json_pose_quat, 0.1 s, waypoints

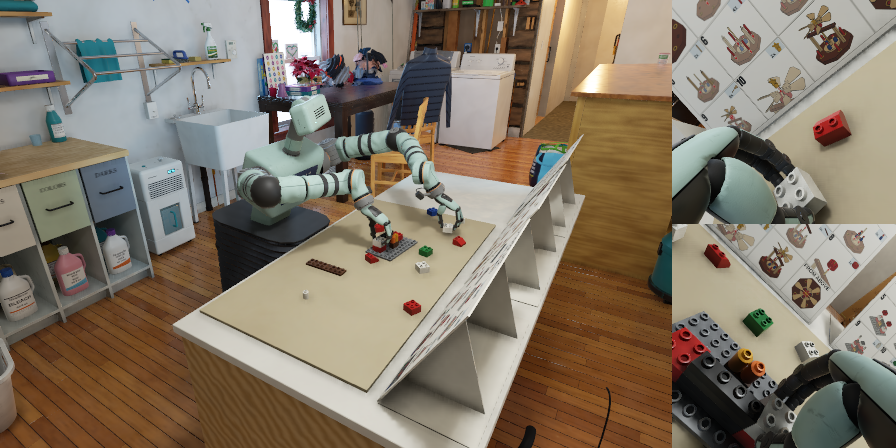R 596 -143 852, 0 2 -100, 99 -13 0, 26, tips 11 20 104, 19 58 105, 4 58 104. L 732 89 842, -1 0 -100, -96 -28 0, 25, tips 13 -20 104, 20 -58 105, 4 -58 105. Base. Camera 1170 -1211 1459, -52 75 -41, 83 56 -2
{"right": {"position": [0.596, -0.143, 0.852], "rotation": [0.007, -0.753, -0.658, -0.008], "gripper": 0.026, "thumb": [0.011, 0.020, 0.104], "index": [0.019, 0.058, 0.105], "middle": [0.004, 0.058, 0.104]}, "left": {"position": [0.732, 0.089, 0.842], "rotation": [0.002, 0.801, -0.599, -0.002], "gripper": 0.025, "thumb": [0.013, -0.020, 0.104], "index": [0.020, -0.058, 0.105], "middle": [0.004, -0.058, 0.105]}, "base": [0.000, 0.000, 0.000]}

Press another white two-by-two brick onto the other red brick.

{"right": {"position": [0.596, -0.143, 0.851], "rotation": [0.003, -0.751, -0.660, -0.002], "gripper": 0.012, "thumb": [0.012, 0.024, 0.103], "index": [0.019, 0.056, 0.105], "middle": [0.004, 0.057, 0.104]}, "left": {"position": [0.733, 0.089, 0.856], "rotation": [0.001, 0.796, -0.605, -0.001], "gripper": 0.011, "thumb": [0.017, -0.052, 0.091], "index": [0.018, -0.041, 0.100], "middle": [0.005, -0.044, 0.099]}}
